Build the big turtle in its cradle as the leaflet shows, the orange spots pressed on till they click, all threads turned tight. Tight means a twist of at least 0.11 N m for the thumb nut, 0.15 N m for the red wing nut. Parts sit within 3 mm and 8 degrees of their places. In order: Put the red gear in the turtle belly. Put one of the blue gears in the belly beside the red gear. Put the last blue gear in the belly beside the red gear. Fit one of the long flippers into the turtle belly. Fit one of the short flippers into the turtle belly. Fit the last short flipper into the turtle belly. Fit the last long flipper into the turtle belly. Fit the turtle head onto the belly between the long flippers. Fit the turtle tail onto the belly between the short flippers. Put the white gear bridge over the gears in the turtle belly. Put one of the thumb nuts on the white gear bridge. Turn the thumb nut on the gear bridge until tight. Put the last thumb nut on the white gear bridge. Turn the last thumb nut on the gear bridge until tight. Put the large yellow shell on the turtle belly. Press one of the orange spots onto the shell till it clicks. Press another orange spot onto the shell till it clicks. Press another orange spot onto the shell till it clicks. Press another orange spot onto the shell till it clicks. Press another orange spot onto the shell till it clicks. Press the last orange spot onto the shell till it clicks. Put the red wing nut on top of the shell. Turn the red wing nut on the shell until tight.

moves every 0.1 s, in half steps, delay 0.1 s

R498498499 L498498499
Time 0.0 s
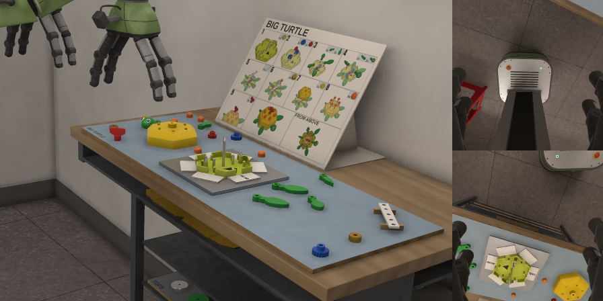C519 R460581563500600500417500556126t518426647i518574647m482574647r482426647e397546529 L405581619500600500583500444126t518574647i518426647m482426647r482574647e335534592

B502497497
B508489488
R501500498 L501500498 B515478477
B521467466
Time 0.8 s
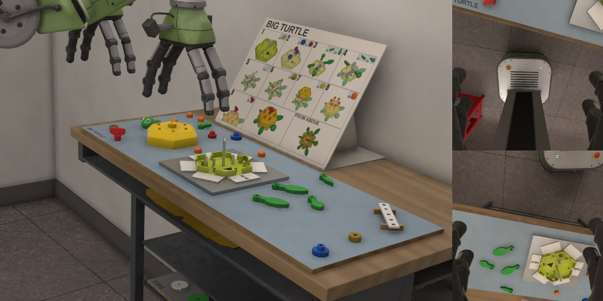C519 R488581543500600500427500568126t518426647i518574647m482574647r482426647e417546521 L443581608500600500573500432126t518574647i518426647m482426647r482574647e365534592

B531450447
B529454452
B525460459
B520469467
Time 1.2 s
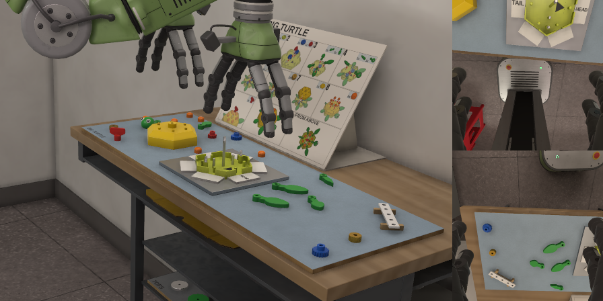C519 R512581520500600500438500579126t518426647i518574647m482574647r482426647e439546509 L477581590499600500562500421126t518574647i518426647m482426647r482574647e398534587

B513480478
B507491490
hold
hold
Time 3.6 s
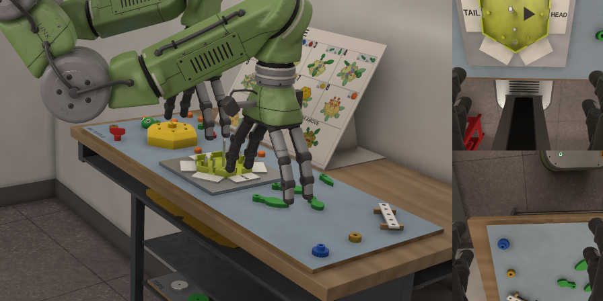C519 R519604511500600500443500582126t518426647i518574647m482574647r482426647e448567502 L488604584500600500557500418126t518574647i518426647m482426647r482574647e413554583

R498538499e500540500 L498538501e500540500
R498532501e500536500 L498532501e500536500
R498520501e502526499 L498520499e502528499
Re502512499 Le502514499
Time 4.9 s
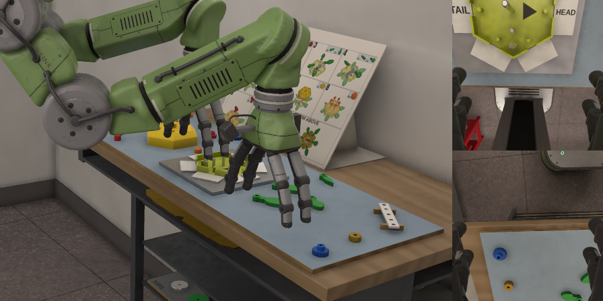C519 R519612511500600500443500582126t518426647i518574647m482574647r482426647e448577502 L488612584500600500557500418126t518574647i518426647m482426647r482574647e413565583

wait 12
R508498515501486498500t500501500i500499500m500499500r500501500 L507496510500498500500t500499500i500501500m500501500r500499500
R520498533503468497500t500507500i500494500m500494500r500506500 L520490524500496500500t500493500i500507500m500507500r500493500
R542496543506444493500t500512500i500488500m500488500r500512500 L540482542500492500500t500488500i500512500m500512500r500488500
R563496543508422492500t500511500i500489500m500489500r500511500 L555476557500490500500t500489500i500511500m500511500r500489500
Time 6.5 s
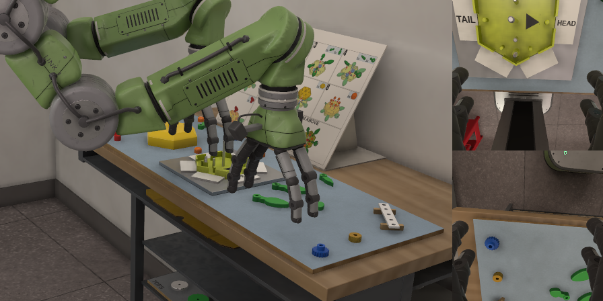C519 R524612517502600502425500566118t518433647i518567647m482567647r482433647e453578503 L493610589499600500560500420118t518567647i518433647m482433647r482567647e418563585

R574494525512410493500t500509499i500489499m500489499r500511499 L562472567501488498500t500491500i500511500m500511500r500489500
R574498502514410496500t500506500i500489500m500489500r500511500 L563472565501488498500t500494500i500511500m500511500r500489500
R567520477514422496500t500505500i500489500m500489500r500511500 L545478548501490498500t500495500i500511500m500511500r500489500
R554540463512438495500t500505500i500488500m500488500r500512500 L525486530501494498500t500495500i500511500m500511500r500489500
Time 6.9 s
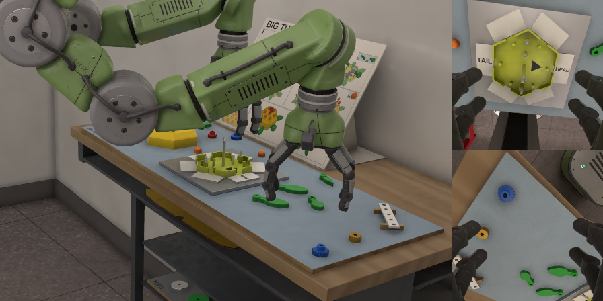C519 R539613520500599511401499514097t518442647i518555647m482555647r482445647e464575504 L505605601499600499566500425097t518558647i518445647m482445647r482555647e430559589

R528546473505464495500t500507500i500489497m500489497r500511497 L509492513t500494500i500511498m500511498r500489498
R505538489501488496500t500508500i500489493m500489493r500511493 Lt500492500i500511494m500511494r500489494
R497520497t500508500i500488487m500488487r500512487 L496498501t500492499i500512488m500512488r500488488
Rt500509498i500488487m500488487r500512487 Lt500491498i500512486m500512486r500488486
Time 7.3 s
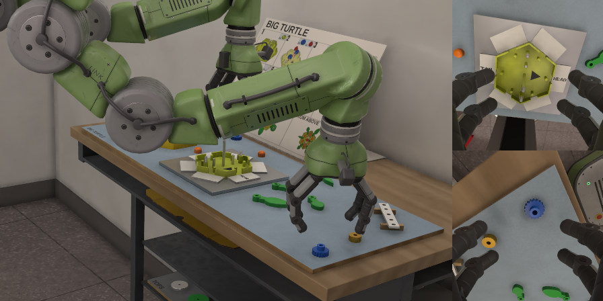C519 R544622516498599515400500491074t518450647i518540642m482540642r482460642e470577503 L508604603500600500567500426075t518550647i518459643m482459643r482541643e433557590

Rt500509494i500489491m500489491r500511491 Lt500491494i500511489m500511489r500489489
R498500499500500500500t500509490i500491495m500491495r500509495 Lt500491491i500511494m500511494r500489494
R498500499t500510487i500497498m500497498r500503498 Lt500490488i500503498m500503498r500497498
Rt500511489i500497499m500497499r500503499 Lt500489489i500505500m500505500r500495500
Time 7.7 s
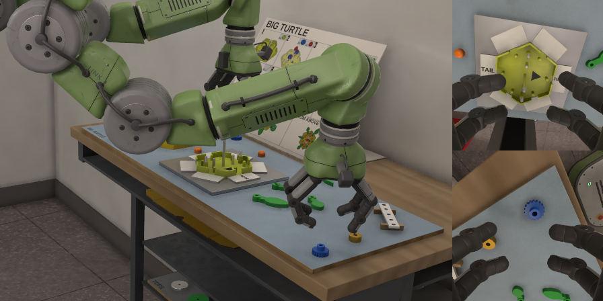C519 R544622515499599515400500491049t518462639i518527631m482527631r482473631e470578503 L508604603500600500567500426049t518538640i518473631m482473631r482527631e433557590

Rt500509494i500498500m500498500r500502500 Lt500491493
R496498501t500507498 Lt500492497
R494496500t500499503i500492497m500492497r500508497 L496498499t500502502i500504499m500504499r500496499
Rt500494502i500499500m500499500r500501500 Lt500494497i500513494m500513494r500487494
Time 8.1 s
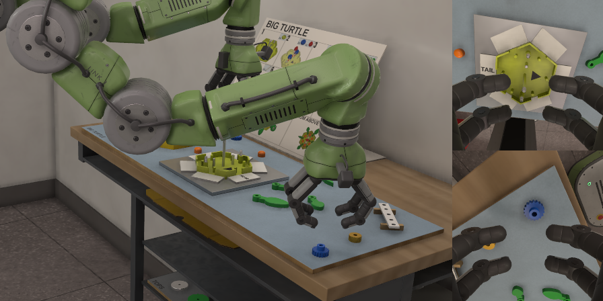C519 R544622515499599515400500491036t518473631i518525631m482525631r482475631e470578503 L508604603500600500567500426034t518526631i518476631m482476631r482524631e433558590

R498498499t500500499 L496498501t500499499i500502499m500502499r500498499
Rt500505498 Lt500496499i500497501m500497501r500503501
Rt500506498i500502501m500502501r500498501
hold
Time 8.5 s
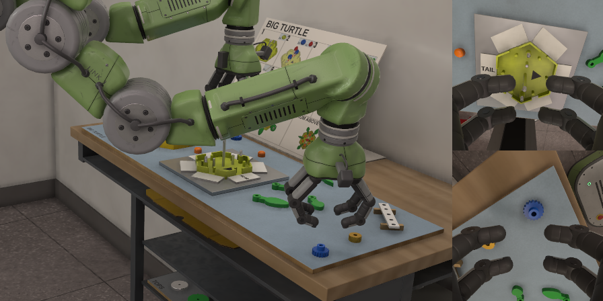C519 R544622515499599515400500491035t518473631i518524630m482524630r482476630e470578503 L507604603500600500567500426029t518524630i518479629m482479629r482521629e433558590

L496500505500492500500t500498500i500499501m500499501r500501501
L496506513500478500500
L494514529498456501500
L492522550495430503500
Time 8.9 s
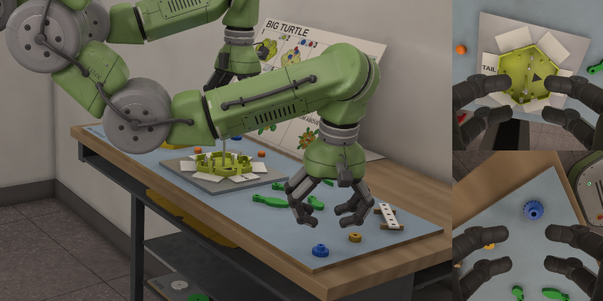C519 R544622515499599515400500491034t518475631i518525631m482525631r482475631e470578503 L507605605500600499576500435030t518523631i518477631m482477631r482523631e433558591

L490528564493414502500
L490530572493408502500
L492530573494408500500
L490528572494408498500
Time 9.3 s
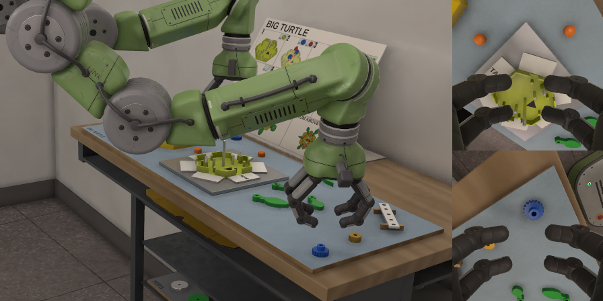C519 R544622515499599515400500491034t518475631i518525631m482525631r482475631e470578503 L506612619499600494600500493029t518522631i518477631m482477631r482523631e435563597

L489528576492408498500
L489528578493408496500
L488530580495408495500
L486530581495408495500
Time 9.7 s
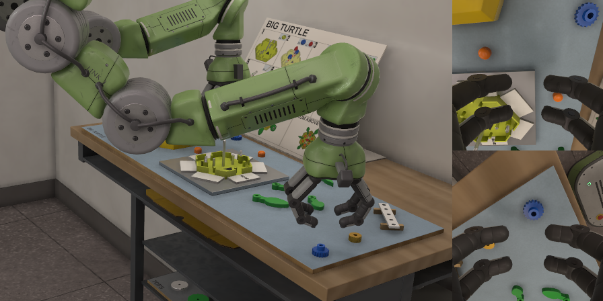C519 R544622515499599515400500491034t518475631i518525631m482525631r482475631e470578503 L505618636507599490580500559029t518522631i518477631m482477631r482523631e434568604

L484528581498408493500
L481530582498408493500
L482526570500422494500
L488516549502446494500
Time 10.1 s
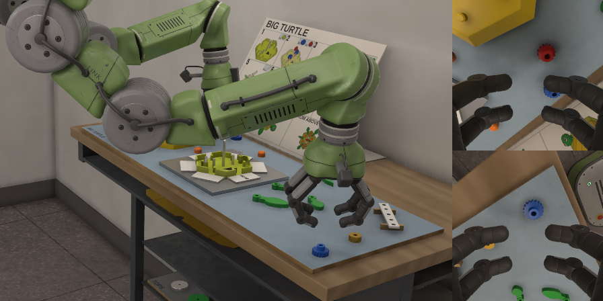C519 R544622516499599515400500491034t518475631i518525631m482525631r482475631e470578503 L502625656517598496519501598029t518522631i518477631m482477631r482523631e430573611

L493508525501470496500
L495500509501488498500
hold
hold
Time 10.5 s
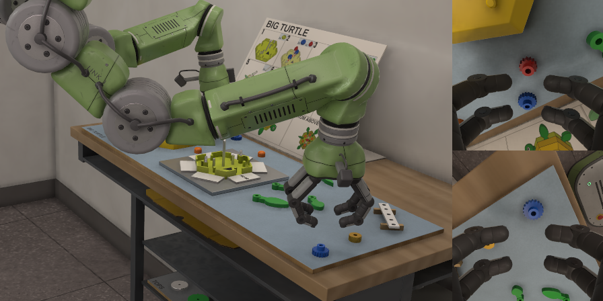C519 R544622515499599515400500491034t518475631i518525631m482525631r482475631e470578503 L501627659519598499505500600029t518522631i518477631m482477631r482523631e429574612

hold
hold
hold
L499500498
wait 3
L498510499
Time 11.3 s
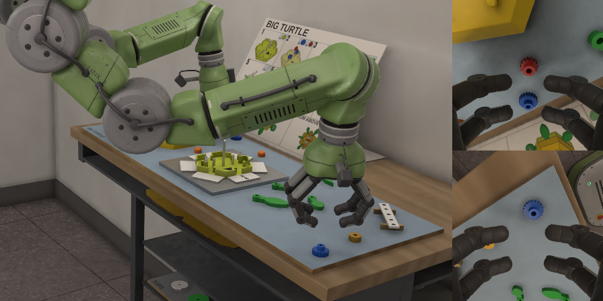C519 R544622515499599515400500491034t518475631i518525631m482525631r482475631e470578503 L501627659519598499505500600029t518522631i518477631m482477631r482523631e429574612

L499520502
L499526502
L498526501
L496520499
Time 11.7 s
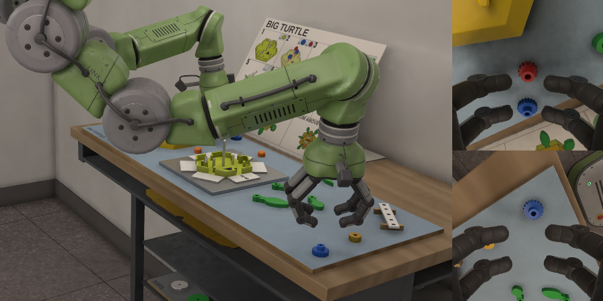C519 R544622515499599515400500491034t518475631i518525631m482525631r482475631e470578503 L501631659519598499505500600029t518522631i518477631m482477631r482523631e429575612

L498512499
L498506499
hold
hold
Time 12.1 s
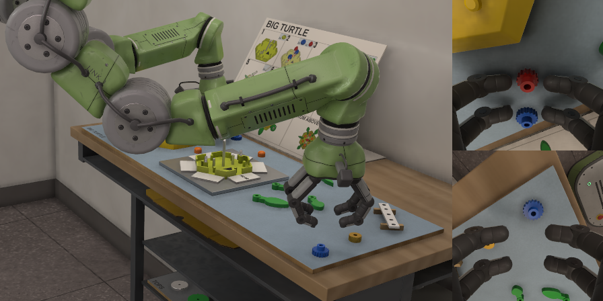C519 R544622515499599515400500491034t518475631i518525631m482525631r482475631e470578503 L501634659519598499505500600029t518522630i518477630m482477631r482523631e429575612

L498498499t500498500i500503500m500503500r500497500
L499492498t500495500i500508500m500505500r500495500
L498492499i500505500m500505500r500495500
Li500505500m500505500r500495500
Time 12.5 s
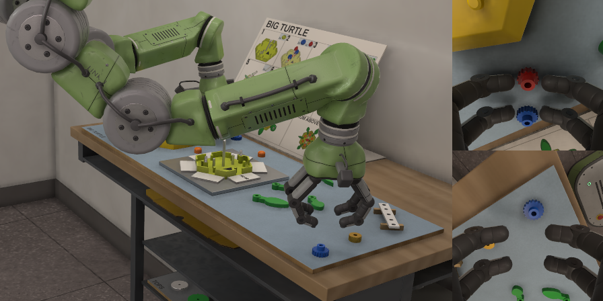C519 R544622516499599515400500491034t518475631i518525631m482525631r482475631e470578503 L501633659519598499505500600022t518519630i518481630m482480631r482520631e429575612

Lt500498500i500505500m500505500r500495500
Lt500498500m500505500r500495500
L498498499t500497500i500503500
L499496498t500500499m500502499r500498499
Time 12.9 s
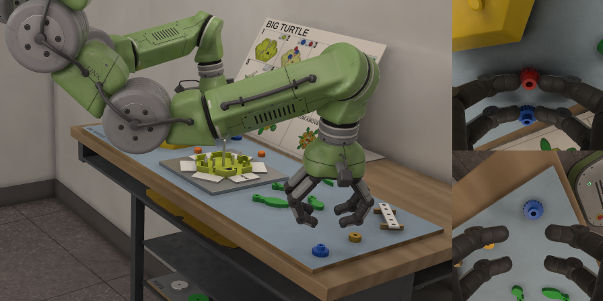C519 R544622515499599515400500491034t518475631i518525631m482525631r482475631e470578503 L501633659519598499505500600015t518517631i518485631m482486631r482514631e429575612

L499482496t500498498i500505497m500504497r500496497
L499468487
L505454454500504500500t500496499i500506497m500505498r500495498
L506448419500510500500i500507498m500505499r500495499
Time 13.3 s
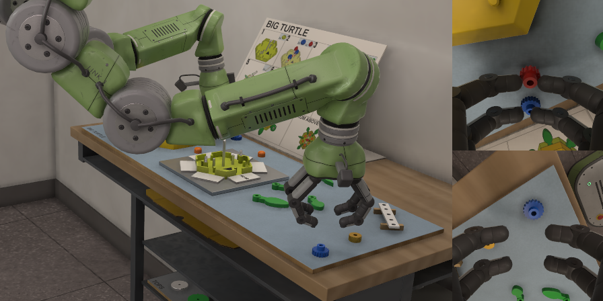C519 R544622516499599515400500491034t518475631i518525631m482525631r482475631e470578503 L502627655519598499506500600013t518517630i518487630m482490628r482510628e428575609

L509450401500512500500t500494498i500508497m500505499r500495499
L511458393500514500500t500493497i500510496m500505499r500495499
L513460394499514502500
L513462396498512501500t500494497i500508497m500501500r500499500
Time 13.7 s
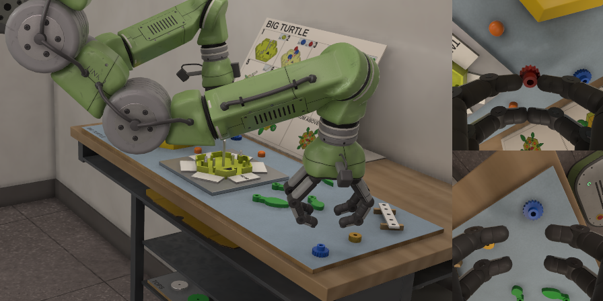C519 R544622515499599515400500491034t518475631i518525631m482525631r482475631e470578503 L504618635519598498515499599013t518516631i518487631m482494628r482506628e426576602

L511462393498512501500t500495497i500506497m500499500r500501500
L511462393498514499500t500496498i500505498m500498501r500502501
L512470391498514499500
L511482395498512501500t500497498i500504498m500498501r500502501
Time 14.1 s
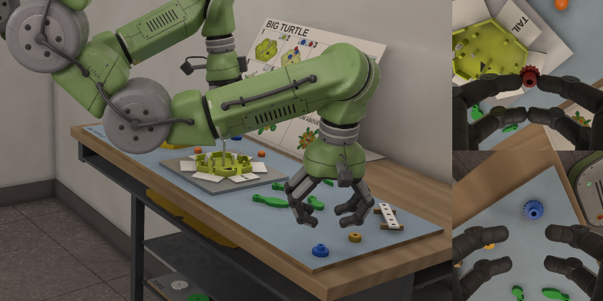C519 R544622515499599515400500491034t518475631i518525631m482525631r482475631e470578503 L506610612519598496524499597013t518516631i518487632m482492629r482508629e425576594

L506502427498508501500
L501518465498506499500t500498499
L499516489i500503498m500499501r500501501
Lm500499501r500501501
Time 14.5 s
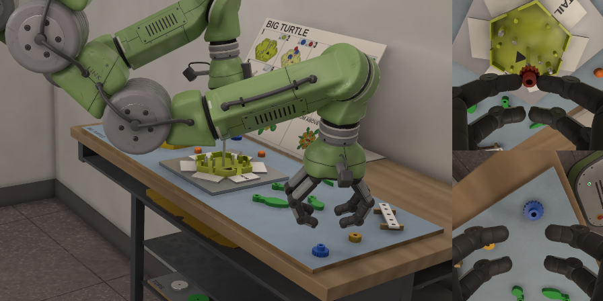C519 R544622515499599515400500491034t518475631i518525631m482525631r482475631e470578503 L508611599518598495529500596013t518516631i518487632m482491629r482509629e425576589

L498500501
Li500503499
R496500499 Lm500499500r500501500
R492510500 L498502499
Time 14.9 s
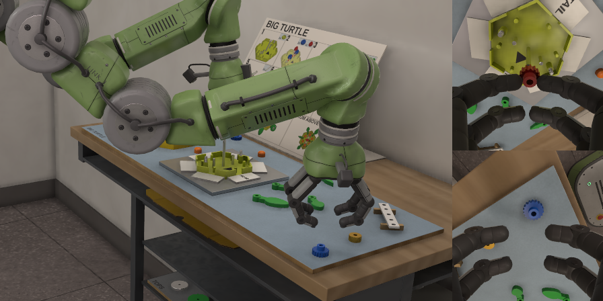C519 R544622515499599515400500491034t518475631i518525631m482525631r482475631e470578503 L508611599518598494529500596013t518516631i518487632m482490630r482510630e425577589

R488522499 L497504497
R488532499 L497508497
R490536499 L498510499
R494534500 L498516501
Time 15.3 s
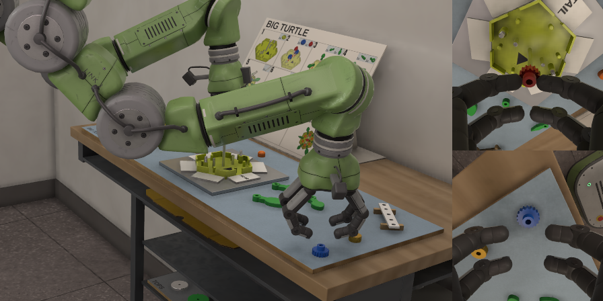C519 R542629515499599515400500491034t518475631i518525631m482525631r482475631e467581503 L508613598518598494530500596013t518516631i518487632m482489630r482511630e425577589

R498530499 L498524501
R498522499 L498532499
R498512499 L498536499
R498504501 L498538499
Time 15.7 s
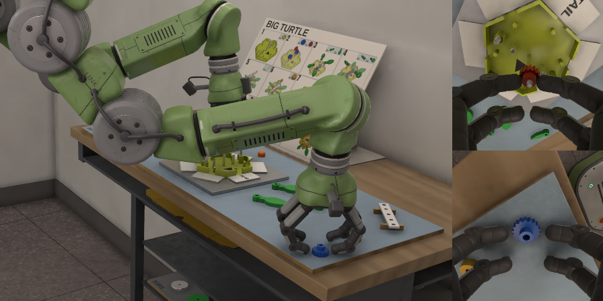C519 R542634515499599515400500491034t518475631i518525630m482525631r482475631e466582503 L508619598518598494529500596013t518516631i518487632m482489630r482511630e424579589

L498538499
L498532499
L498524499
L498518501
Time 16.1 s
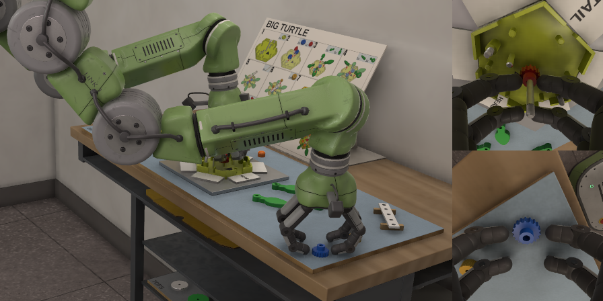C519 R542634515499599515400500491034t518475631i518525630m482525631r482475631e466582503 L508627598518598494530500596013t518516631i518487632m482489630r482511630e422582589

L498512501
hold
hold
hold
R498496499t500505500i500495501m500495500r500505500 Lt500499499i500501499
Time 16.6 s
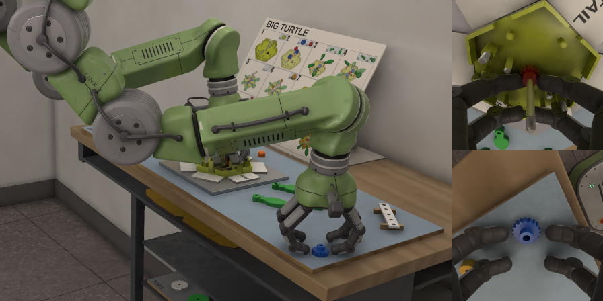C519 R542634515499599515400500491034t518475631i518525630m482525631r482475631e466582503 L508629598519598494530500595013t518516631i518487632m482489630r482510630e422582588

R498492499t500510500i500490501 L498500499t500501500i500501500
R498492501t500504500i500495500m500495500r500505500 L498498499i500499500m500499500r500501500
Rt500502500i500494500m500495500r500505500 L496494501t500502500i500498500m500498500r500502500
Rt500496500i500500499m500495500r500505500 L496480501t500503500i500496500m500497500r500503500
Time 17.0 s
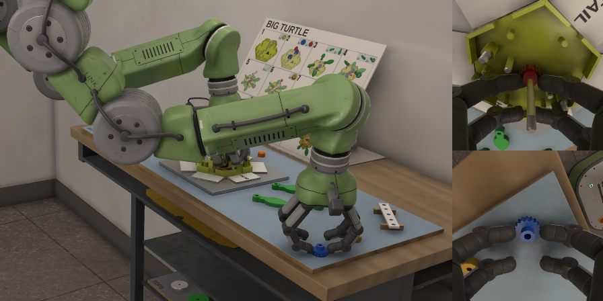C519 R542633515499599515400500491022t518481631i518519632m482520631r482480631e466582503 L508629598518598494530500596014t518517631i518487632m482489630r482511630e422582588

Rt500500499i500495498m500497499r500503499 L498460501t500503500i500496500m500496500r500504500
Rt500503497i500492496m500495496r500505496 L498428501t500507500i500491500m500490501r500510501
R498494499t500508496i500487494m500490494r500510494 L498406508500496500500t500507499i500490499m500488500r500512500
R497482503500498500500m500491496r500509496 L502422544499484502500t500505500i500492499r500510500
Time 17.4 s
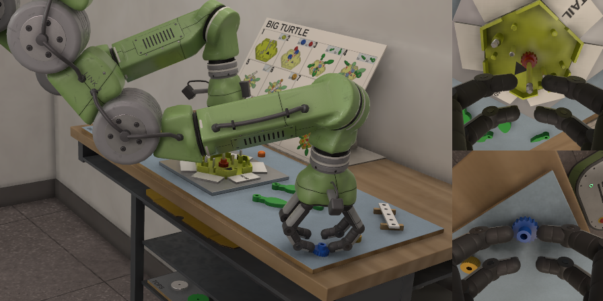C519 R542633515499599515400500491020t518480630i518516630m482515629r482485629e466582503 L508617599519598495529500596026t518522631i518480632m482483631r482517630e423580589

R492468512500492500500t500508497 L505452585501472502500t500502500i500496499r500506500
R476456547500470500500 L505482607501464502500m500498500
R459452580500446500500 L505502616499462502500
R450456596500436500500i500490496m500501501r500499501 L502516617499460502500
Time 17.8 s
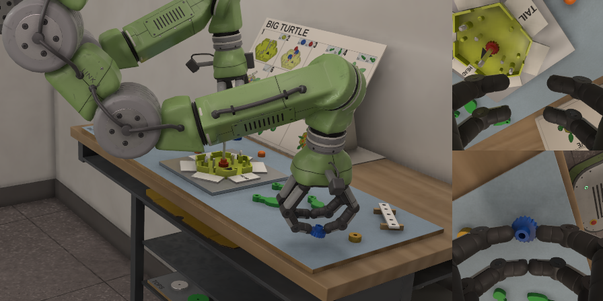C519 R539625522497599515403501475020t518480631i518516630m482507626r482493626e466580504 L509609617518598499508500600035t518526631i518475631m482475630r482525630e429575594

R449460600500432500500t500506497i500492497m500502502r500498502 L502520617501460502500
R449464600499432502500t500505497i500494498m500504502r500496502 L503522615501460502500
R452466599501432502500t500504498i500495499m500505503r500495503 L504522613502460501500
R452466597501430502500t500503498i500496499m500505502r500495502e511458528 L504524613502462501500e511496526
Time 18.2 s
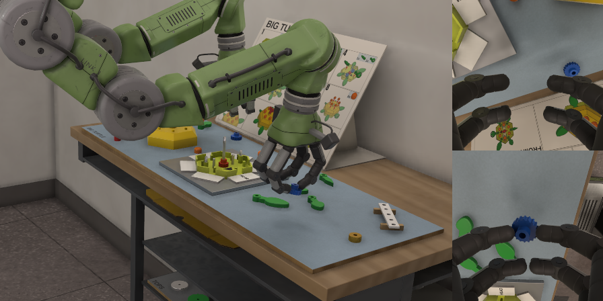C519 R528617544491599510427500432019t518480631i518516631m482510628r482490628e465575508 L511613643515599503478501597035t518526631i518475631m482475630r482525630e435572604

R452464597502430501500i500497499e512452530 L503522609502464501500
R452464597502432501500t500502499m500503501r500497501e514450537 L501514584500472500500e517482530
R454466597502432501500m500501500r500499500 L500508552501482498500
R455468595502430501500t500504498i500494497m500499499r500502499 L498504522502490501500
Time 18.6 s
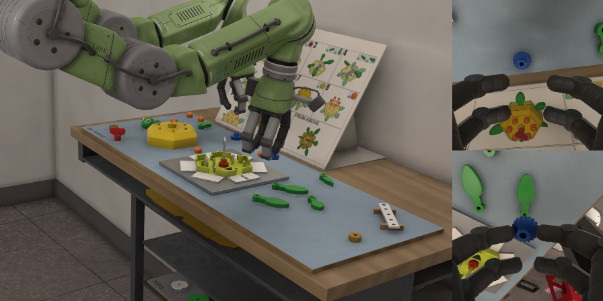C519 R518610565486599504471499404020t518480631i518516631m482514629r482486629e467565514 L512618663513599506456501590035t518526631i518475631m482475630r482525630e440568615

R457468594502430501500t500505497i500492496m500496498r500504498 L499498504
R458472596502430501500t500507497i500491496m500495498r500505498
R458478596502430501500t500507496m500495498r500504498 L501500498501500498500
R460494597502432501500m500497499
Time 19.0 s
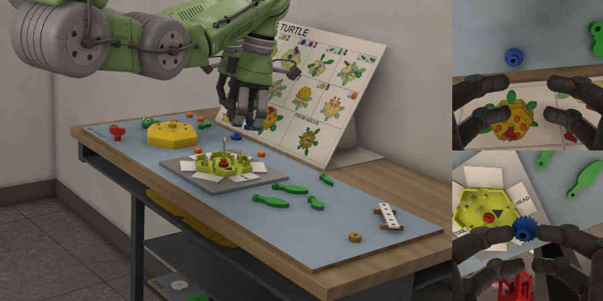C519 R508603588486599495530499405019t518480631i518516631m482510627r482490627e471554530 L512618665513599507453500588035t518526631i518475631m482475630r482525630e441567617

R464516590502438501500t500506497m500499500
R478558556502460501500t500505498i500492497m500502501r500499501
R490592520502484501500t500504498i500493497r500497502
R498582499t500503498i500495498m500504502r500496502
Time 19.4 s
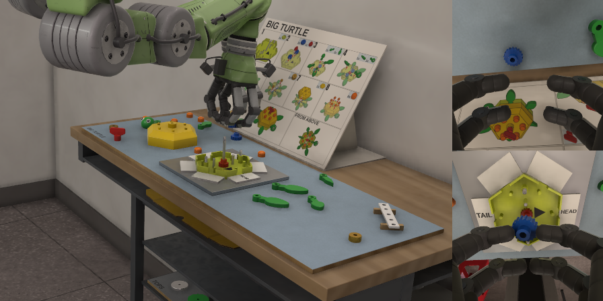C519 R504612601488599490557499418019t518480631i518516631m482509627r482491627e473554540 L512619666514599507453500588035t518526631i518475631m482475630r482525630e441567617

R501552496i500496498m500504502r500496502
R501526496t500502498i500497498r500497501
Ri500498499m500503501r500497501
Rm500501500r500499500
